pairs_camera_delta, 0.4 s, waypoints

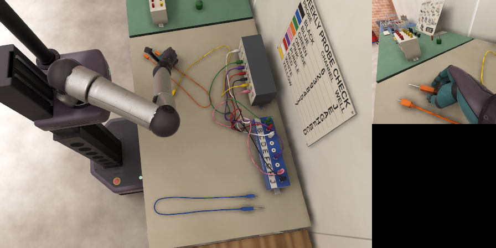R -118 -331 1343, -42 -16 89, 68 -70 20, 12, tips 15 28 124, 15 66 126, 6 43 74, -10 40 66, -22 40 59. Base. Camera 1168, -5 -33 -94

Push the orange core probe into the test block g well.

position x=+0 y=+0 z=+0 grip=-12 thumb thumb_x=+0 thumb_y=+9 thumb_z=+0 index index_x=+1 index_y=-11 index_z=+0 middle middle_x=+0 middle_y=+0 middle_z=+0 ring ring_x=+0 ring_y=+0 ring_z=+0 little little_x=+0 little_y=+0 little_z=+0 | base forward=+0 left=+0 turn_left=+0.0
